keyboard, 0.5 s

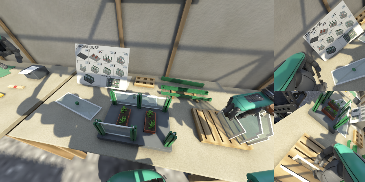R 459 378 219, 17 98 -3, -97 18 16, 13, tips 15 33 125, 23 61 126, 6 61 126, -10 40 66, -21 40 59. L -484 174 330, 0 100 0, -25 0 -97, 19, tips 15 -23 124, 15 -70 125, 7 -44 74, -10 -40 66, -21 -39 59. Base. Head -6 37. Camera 492, 1 70 72, 100 -1 0

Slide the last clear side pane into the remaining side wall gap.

R> a4 r1 w1 i2 q1 j9 x1 L> x1
